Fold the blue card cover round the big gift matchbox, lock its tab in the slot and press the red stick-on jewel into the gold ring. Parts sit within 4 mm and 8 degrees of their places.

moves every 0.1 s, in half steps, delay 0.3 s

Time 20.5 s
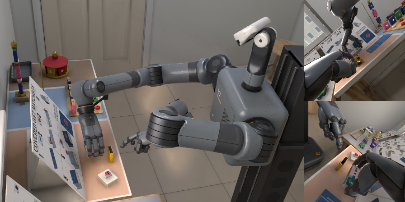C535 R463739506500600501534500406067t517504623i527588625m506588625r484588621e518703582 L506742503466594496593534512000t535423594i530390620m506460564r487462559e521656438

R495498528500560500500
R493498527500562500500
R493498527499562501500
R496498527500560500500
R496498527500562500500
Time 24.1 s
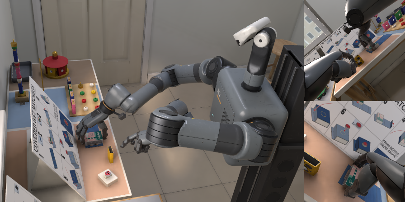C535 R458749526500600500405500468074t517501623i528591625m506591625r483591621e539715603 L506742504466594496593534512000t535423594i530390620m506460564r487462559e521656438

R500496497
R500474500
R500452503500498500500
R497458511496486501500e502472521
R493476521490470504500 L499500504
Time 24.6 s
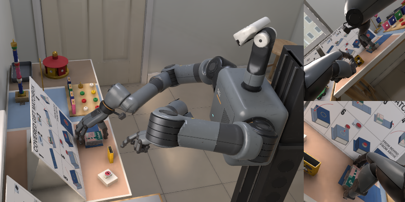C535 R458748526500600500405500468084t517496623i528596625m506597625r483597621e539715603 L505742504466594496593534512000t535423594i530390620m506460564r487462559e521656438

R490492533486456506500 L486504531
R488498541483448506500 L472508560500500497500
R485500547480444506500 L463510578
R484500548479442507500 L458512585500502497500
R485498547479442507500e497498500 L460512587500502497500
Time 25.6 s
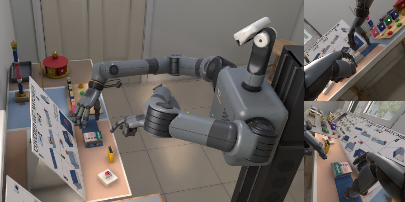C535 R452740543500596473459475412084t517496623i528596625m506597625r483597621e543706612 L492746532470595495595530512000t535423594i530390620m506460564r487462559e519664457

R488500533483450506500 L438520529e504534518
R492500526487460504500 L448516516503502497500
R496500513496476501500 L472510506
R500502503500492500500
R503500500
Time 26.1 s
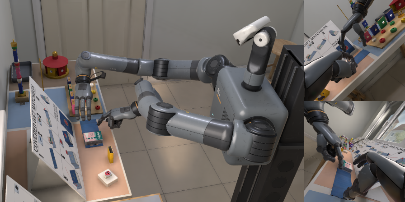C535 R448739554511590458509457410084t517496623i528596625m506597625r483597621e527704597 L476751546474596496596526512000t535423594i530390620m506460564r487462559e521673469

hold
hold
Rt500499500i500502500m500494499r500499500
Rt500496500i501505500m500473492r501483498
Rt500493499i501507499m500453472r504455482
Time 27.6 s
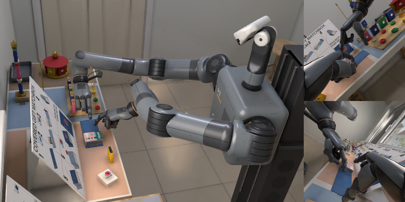C535 R448740555513590458515456411069t517489622i529604624m506544575r487540567e522701592 L474752547474597497596526512000t535423594i530390620m506460564r487462559e521675470

R501514499t500504500i500497500 L501514499
R501512499t500512501i499490501m500500498r500501498 L501512499
R501512499t500504500i500498500m500499500r500501500 L501510501
R500510500t500499500m500500501r500500501 L501512501e500518497
R500510500m500500501 L503512500e500524497
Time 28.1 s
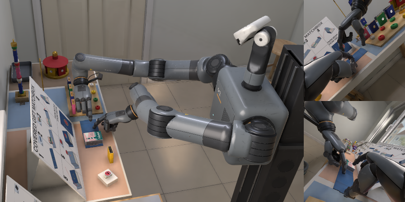C535 R448743555513590458515456411051t517501623i528592625m506544575r487540566e522701591 L473757547474597497596526512000t535423594i530390620m506460564r487462559e522677471

R499510499 L501512499e500522497
L500512500e500514494
hold
hold
hold
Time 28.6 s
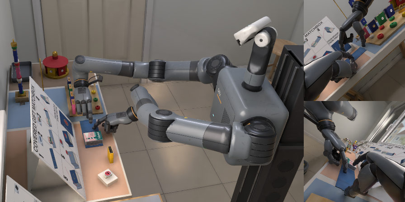C535 R449745554513590458515456411049t517502624i528591625m506544575r487540567e522703590 L474758547473596497595528513000t535423594i530386618m506460564r487462559e522681471

Li499505503
Li499506503
R497504500 Li499507503
Li499508504
Li499509504
Li499509504
Li499511504
R499502499
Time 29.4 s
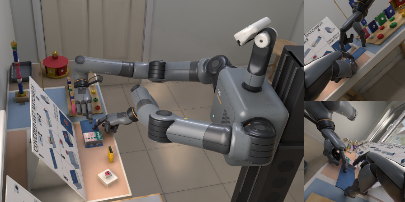C535 R449745554513590458515456411049t517502624i528591625m506544575r487540567e521703590 L474758547472596497595528513000t535423594i530386619m506460564r487462559e522682470

R499502493 Li499511503
R497502486 L500508500
R498502484
R501502487t499500500 Li499510503
R501502493 Li499510503
R500502494 Li499511504
Rt500504501
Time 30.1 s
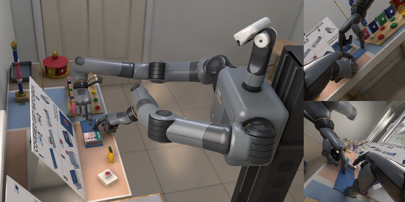C535 R448745552513590458515456411050t517501623i528591625m506544575r487540567e522704590 L473758547472596497595528513000t535423594i530388620m506460564r487462559e522681470

hold
R499502499t500506501 Li499512504
Rt501506501
Rt501507501
R500500494 Li499512504
R501498490
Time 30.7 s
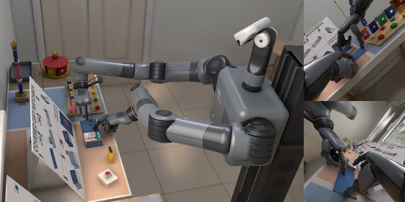C535 R449745551513590458515457411052t516499623i528591625m506544575r487540567e522704591 L473758547472596497595528513000t535423594i530389620m506460564r487462559e522681470

R501494490t501508501 Li499513504
R500492494t501510501
R500488494t502512501
R500486492t502513501
R501486490t502513500
R503488489t502514500
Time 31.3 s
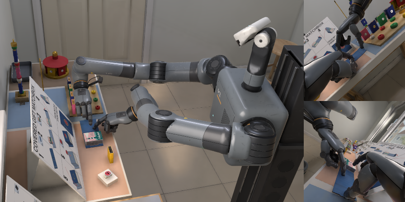C535 R449744551513590458515457411054t516497623i528591625m506544575r487540567e523704591 L473757547472596497595528513000t535423594i530389620m506460564r487462559e522681470

R503492486
R503496486t502512501 Li499513504
R499496496
R494492511t500499501
R492496523t499492500
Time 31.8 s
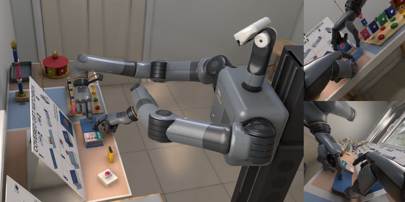C535 R450740549513590459515457411047t517504623i528591625m506544575r487540567e523704592 L473757547472596497595528513000t535423594i530390620m506460564r487462559e522681470

R492508528t499491500 L503512500
R493520524
R493526518t500497500
R494526509
R497520500
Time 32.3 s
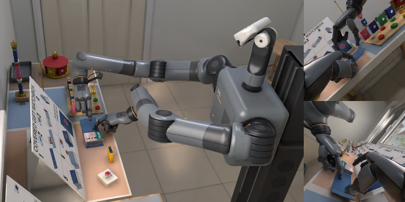C535 R449740552513590458515456411046t517505624i528591625m506544575r487540567e522703592 L473757547472596497595528513000t535423594i530390621m506460564r487462559e522681470

R500512497
hold
hold
hold
R500502492e506498506 Li499513503
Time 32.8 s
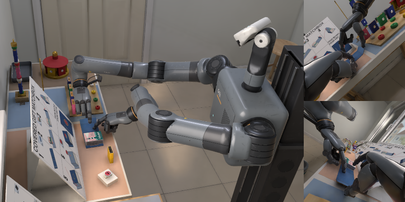C535 R448745554513590458515456411049t517502624i528591625m506544575r487540567e521703589 L473757547471596497595529513000t535423594i530390621m506460564r487462559e522681470

R504502482
R505500477
R505498477
R505492477 Li499513504
R507492479t500501500 Li499514504
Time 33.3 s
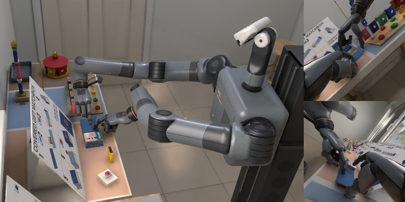C535 R449745551513590458515456411049t517501624i528591625m506544575r487540567e522703590 L473757547472596497595529513000t535423594i529390620m506460564r487462559e522681470

R507496479
R505498480t500503500
R504504482t500504500
R503510486t501505500
R503514491t501505500
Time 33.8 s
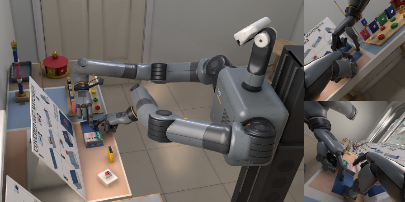C535 R451743545513590458515456411053t516498623i528591625m506544575r487540567e524706592 L473757547472596497595529513000t535423594i530390620m506460564r487462559e522681470

R501512496 L503510500
R499508499 L499504501499498493500i499514505
Rt501503500 L496496501
L497486500i499512504
R500504500t500503501 L503476500500500497500i499511503
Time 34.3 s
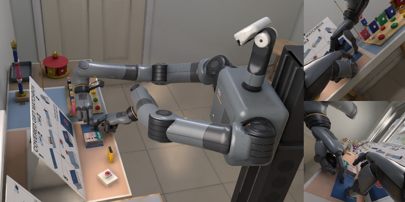C535 R451745543513590458515457411049t517502623i528591625m506544575r487540567e525707592 L473757547472596497595528513000t535423594i529391621m506460564r487462559e522681470

R500502503 L521472496499500504500i500504501
R499500507 L538476487499500513500i501492498
R496500510t499501501 L545482466497500517500i501487496
R496500513t499499500 L539490443497498517500i501489496
R497502511t499497500 L516502432497498517500
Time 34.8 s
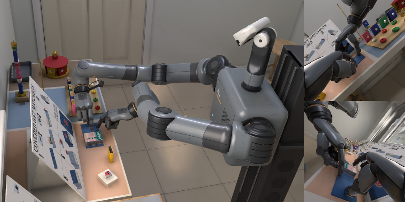C535 R451745544513590458515457411047t517504624i528591625m506544575r487540567e525707592 L475752546470595496594530514000t535423594i528403625m506460564r487462559e522678470

R496504510t499496499 L499514435496500516500e491496466
R497504509 L493522459496500513500
R499504504t500497499 L493530485i500499500
R499504504t500498500 L499532499
L503528503499500501500
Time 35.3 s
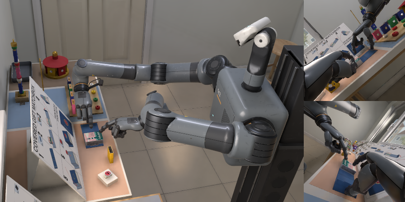C535 R450745546513590458515456411048t516503624i528591625m506544575r487540567e524706591 L481751531455589494588545513000t535423594i529391621m506460564r487462559e519673462

L503522500
Rt501500500 L500516500500500497500
Li499507503
Rt501501500 Li499509503
R499502499
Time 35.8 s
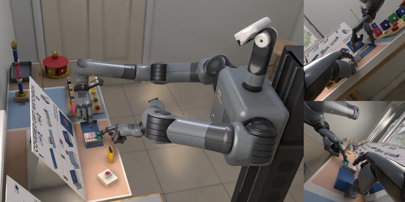C535 R450745547513590458515456411051t516500623i528591625m506544575r487540567e523706591 L481757531452587493586549513000t535423594i530383618m506460564r487462559e520676463

R501504493
R504504487t501502500 Li499509504
R504502487 Li499510504
R503502489t502504501 Li499511505
R500502492t502505501 Li499512505
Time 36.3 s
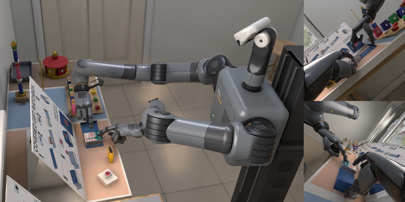C535 R450745546513590458515456411052t516499623i528591625m506544575r487540567e524706591 L481757531451587493586549513000t535423594i530383617m506460564r487462559e520677464

Rt502506501 Li499512505
Rt502507501 Li499513505
Rt501508501 Li499514506
Rt501509501 Li498515506
Li498516506
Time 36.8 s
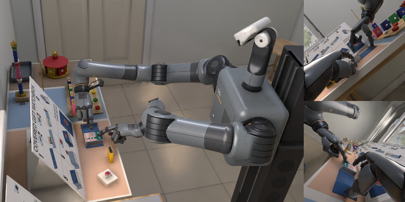C535 R451745545513590458515457411053t517498623i528591625m506544575r487540567e524707592 L480757531451587493586549514000t535423594i530384618m506460564r487462559e520677464

Rt502510501 Li498518506
R500500494t502511501 Li498519506
R501498493 L500514500i498520506
R500494494t502512501 Li498521506
R499492493
R500488492t502513501 Li498521506
R500486492t503514501 Li498522506
R501482490t503515501
R501480487 Li498523506
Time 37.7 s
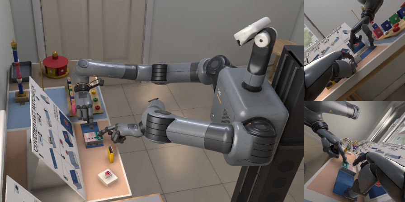C535 R451744545513590459515457411053t516498623i528591625m506544575r487540567e525707592 L480756531450586493585550514000t535423594i530387619m506460564r487462559e520676464

R503478486t503515501
R504478482t503515501e503494508 Li498523506
R505480477t503515501 Li498524506
R505482474
R505488474 Li498524506
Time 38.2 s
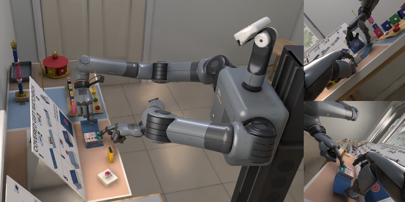C535 R451738543512590459515457411051t517500623i528591625m506544575r487540567e525706594 L480756531450586493585550514000t535423594i530388620m506460564r487462559e520676464

R505494474t501508501
R501500484t500502500 Li498524506
Rt499497500 Li498525506
R499504499t499493500
Rt498492500
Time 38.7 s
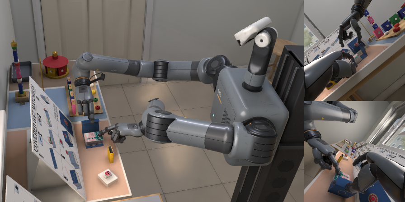C535 R453732538513590459515457411037t519514624i528591625m506544575r487540567e526705595 L480756531450586493585550514000t535423594i530389620m506460564r487462559e520676464

Rt498491500
R497506500t498491499
Rt498493499 Li497525506
Rt499495499
hold
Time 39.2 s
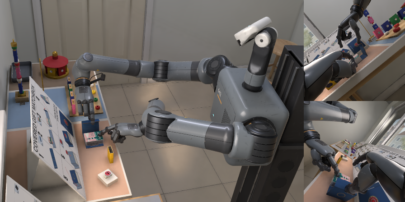C535 R453732537513590458515457411044t518507624i528591625m506544575r487540567e526705595 L480756531450586493585551514000t535423594i530389620m506460564r487462559e520676464

hold
hold
Rt499502500
Li498524505
R496504504t500498500i501505500
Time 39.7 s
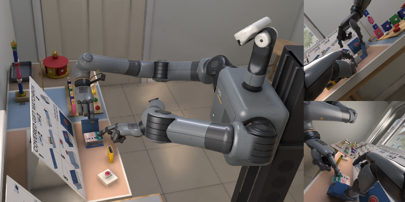C535 R453732537513590458515457411053t517498623i528591625m506544575r487540567e526705595 L480756531450586494585551514000t535423594i530389621m506460564r487462559e520676464

R492502517t500492500i501510500
R489504528499498499500t500487498i501512499 Li498525505
R488516533497498500500i501509498
R486532531496500499500t501496499
R490540524493500499500
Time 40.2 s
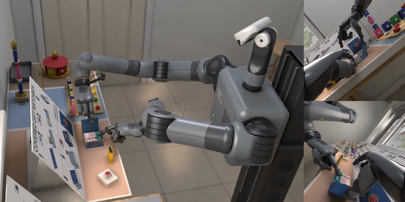C535 R453732539513590458515456411058t516496623i528596625m506544575r487540567e525705595 L480756531450586494585551514000t535423594i530390621m506460564r487462559e520676464

R494538511493500499500i500501500
R500530494491500497500
R504520479493500499500 Li498524504
R508514460
R512508450
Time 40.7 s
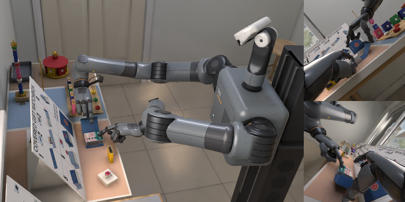C535 R451739545514587454515452414072t517487622i529606623m506544575r487540567e524705592 L480756531450586493585551514000t535423594i530390621m506460564r487462559e520676464

R514500455
R511496463e509508508 Li498525505
R507488473
R504482479503500500500
R504480479507500501500t500501500
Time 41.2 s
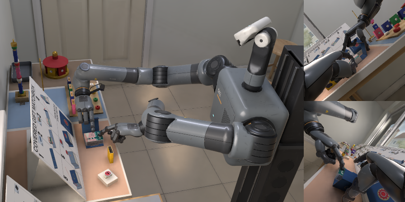C535 R454742535515586451515449415071t517487622i529605624m506544575r487540567e526710591 L480756531450586494585551514000t535423594i530390620m506460564r487462559e520676464

R503482483507500501500 L503518500
R499488499 L499510499i497526505
R494494511t500503501 L494502500
R490494521t500503501 L492496500
R490492524 L489490503498498490500
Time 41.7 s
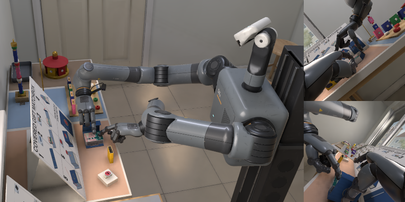C535 R456737529514588455515453413073t517485621i529605624m506544575r487540567e527710593 L480756531450586493585551514000t535423594i529391620m506460564r487462559e520676464

R492494526t500501500 L489484509503486486500i498519503
R493496524t500499500 L493480507508476483500i499513502
R496496518 L510486487508472483500i500504501
R500496511 L524496467508470483500i500498500
R503496506 L518508462508468483500i501494500
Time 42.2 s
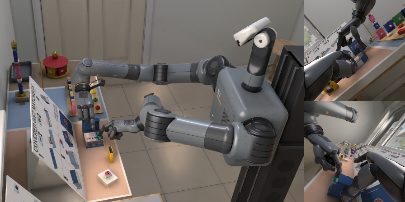C535 R454735534514588455515453413070t517488622i529605624m506544575r487540567e526708594 L477752531454589492587546518000t535423594i528408625m506460564r487462559e520674463

R504498501 L505518472508466483500i501493499
R504498499 L494528492508466483500i501494499
R501500496 L489538506507472484500i500497499
R499502496503500500500 L490538510504486487500i500499500
R501500496504500501500 L494524506501496496500i501492498
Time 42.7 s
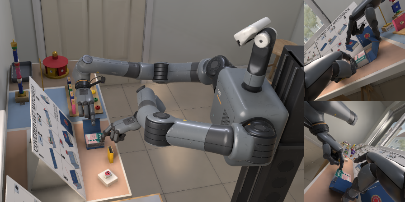C535 R454734537514588455515453413071t517487622i529605624m506544575r487540567e526707595 L480750525470595489583531547000t535423595i528403625m506460564r487462559e519677461

L499518501i501493498
R499502499
Li500497499
Li500498499
hold
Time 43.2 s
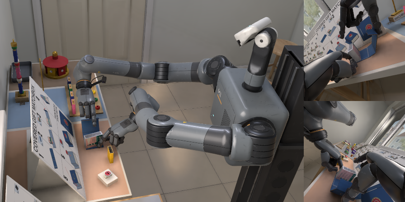C535 R455733536513589456516455412071t517487622i529605624m506544575r487540567e527707595 L480756526477597488577525558000t535423595i529393622m506460564r487462559e521682465

Li500501500
Li500502501
R500500497 Li500503501
hold
Li500504502
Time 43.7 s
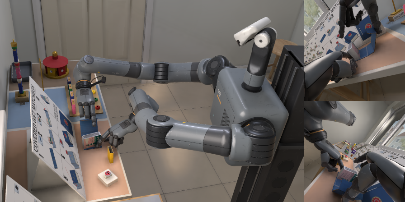C535 R455734536513589456515455412071t517487622i529605624m506544575r487540567e527707595 L479757526478597488578525558000t535423595i530387619m506460564r487462559e521683465

hold
R499500501501500499500 Li500504502
R493498518506500500500 L497502497i500505502e500508492
R483494543513500501500 L496496496
R477490555517500503500 L499492496
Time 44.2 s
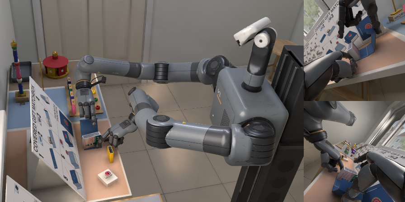C535 R455734536513589456515455412071t517487622i529605624m506544575r487540567e527707595 L479757526478597488578525558000t535423595i530388620m506460564r487462559e521682465

R477490561518500504500 L501486496i500503501
R477488561518500504500 L504462496
R478486560520500503500 L506432497501500499500i500499500e493440490
R481488554518500504500 L497420492510502501500i500498499
R485490544514500503500 L486424483521504504500i500497499
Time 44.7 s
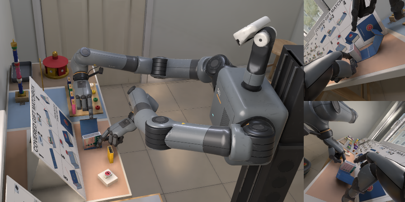C535 R449732549511594468516467407071t517487622i529605624m506544575r487540567e524701595 L479754525479597489578524558000t535423595i529393622m506460564r487462559e520682463

R489494526510500501500 L477438475530504507500
L471448469534504505500
R500500500 L471466472535506507500
L473486476537506508500
L476504479537506508500
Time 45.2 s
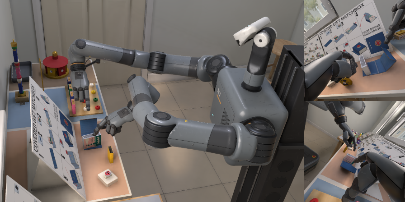C535 R445729561509598480516479404071t517487622i529605624m506544575r487540567e520694594 L476735522475597507579516559000t535423595i530390621m506460564r487462559e518669451

L476514479535506507500
L477518478535506507500
L479516479537506508500
L479516482534506508500
L480516483533506507500
